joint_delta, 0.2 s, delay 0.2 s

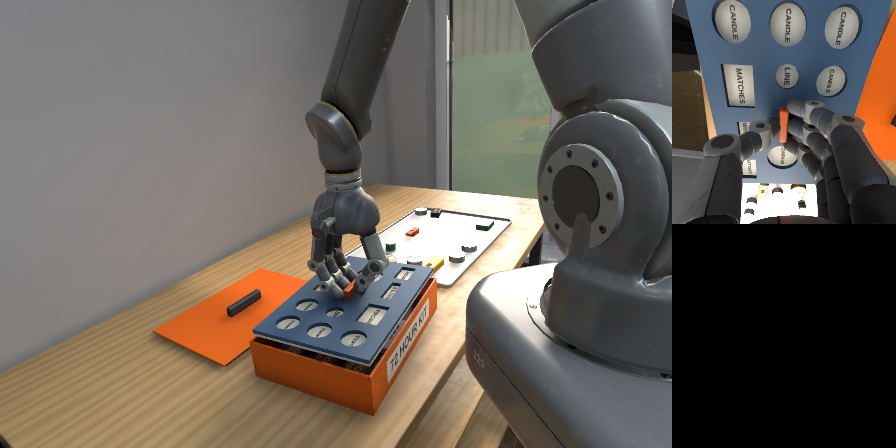R joints 87 29 17 122 -25 36 -29, 201 -428 116, 0 0 -100, 78 -63 0, 6, tips 0 -16 175, 30 12 177, 0 13 178, -30 11 178. Torso joints 860. Base. Camera 315 243 484, -13 -93 -35, -98 18 -9

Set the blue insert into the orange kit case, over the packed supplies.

R496504495503501484511494t500518492i500490496m500488495r500490496 B500500500
